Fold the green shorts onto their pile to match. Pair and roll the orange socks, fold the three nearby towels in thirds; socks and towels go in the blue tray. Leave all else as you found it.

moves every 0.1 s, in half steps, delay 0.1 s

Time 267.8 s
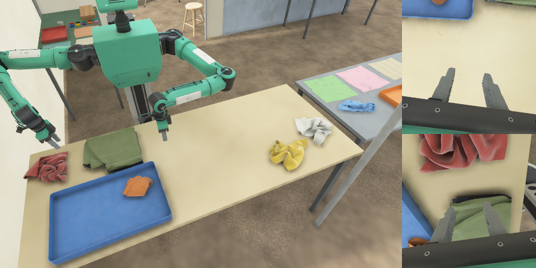C546 R312726463516598506465500594045e245642526 L452716464500600500474500597045e528667516

R497496503
hold
hold
R497510508499508501500
R490524515499516504500
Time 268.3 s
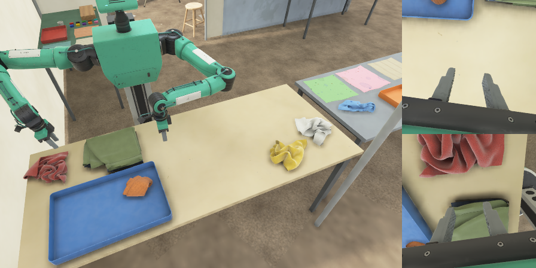C546 R312726463516599506466500594045e245641527 L452716463500600500474500597045e528667516

R484536524498520507500
R481542527498524507495
R480548528497528508500
R477552531498530510500
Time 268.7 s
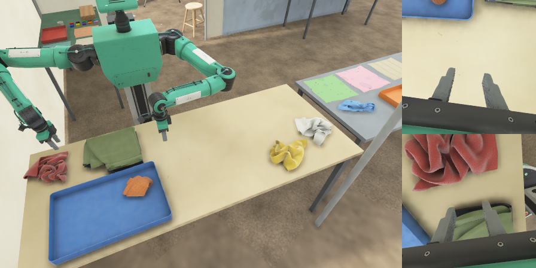C546 R308735468512599503482500598040e245639529 L452716463500600500474500597045e528667516

R475552532498530510500
R475552532498532510500
R478550532500530508500
R480544528500526508496
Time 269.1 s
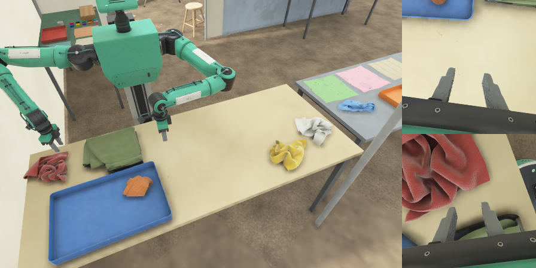C546 R302748475505600500508500600040e245639528 L452716463500600500474500597045e528667516

R483538525500522508500
R488528520500518506500
R494516511
R499502504
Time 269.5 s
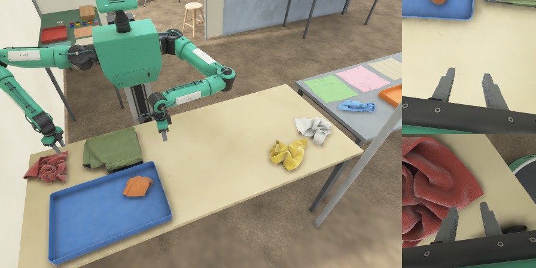C546 R299755479501600500521500598036e245640526 L452716463500600500474500597045e528667516

hold
hold
R500512503
R498530507
